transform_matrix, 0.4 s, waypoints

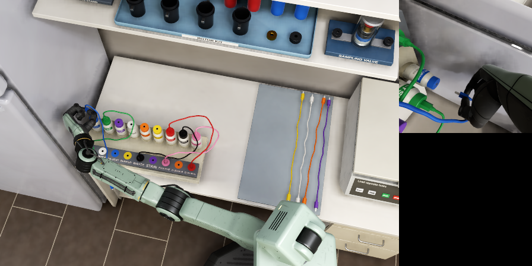R 602 713 974, 92 -29 -26, 29 96 -1, 0, tips 23 42 128, 25 68 131, 8 54 76, -13 52 67. Base. Camera -177 210 2530, 41 4 -91, 6 -100 -2
matrix: -0.251 0.295 0.922 0.602 0.070 0.956 -0.286 0.713 -0.966 -0.008 -0.260 0.974; gripper: 0.000; thumb: 0.023 0.042 0.128; index: 0.025 0.068 0.131; middle: 0.008 0.054 0.076; ring: -0.013 0.052 0.067
base: 0.000 0.000 0.000

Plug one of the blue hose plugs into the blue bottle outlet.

matrix: -0.252 0.293 0.922 0.614 0.070 0.956 -0.285 0.713 -0.965 -0.008 -0.261 0.972; thumb: 0.027 0.066 0.114; index: 0.030 0.045 0.114; middle: 0.008 0.054 0.075
